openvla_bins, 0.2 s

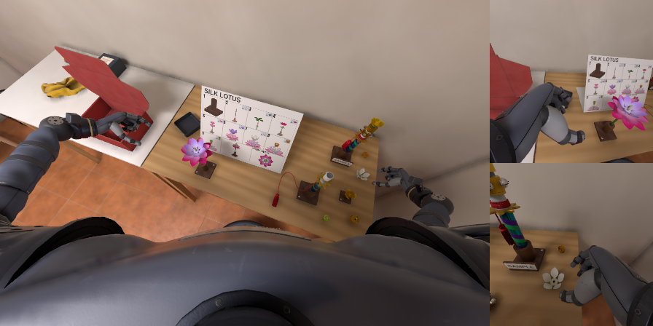R 578 60 780, -44 5 90, 60 -73 33, 35, tips 15 12 125, 15 81 126, 6 44 74, -10 40 66, -22 39 59. L -381 -112 674, 69 43 58, -22 89 -40, 46, tips 15 -5 124, 15 -88 125, 6 -44 74, -10 -40 66, -21 -39 59. Base. Head 0 66. Camera 806, 0 -41 -91

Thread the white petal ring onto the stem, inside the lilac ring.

116 124 140 129 128 128 93 128 128 128 128 128 128 128 128 128 128 128 128 128 128 128 128 128 128 128 128 128 122 128 128 128 128 128 128 128 128 128 128 128 128 128 128 128 128 128 128 128 128
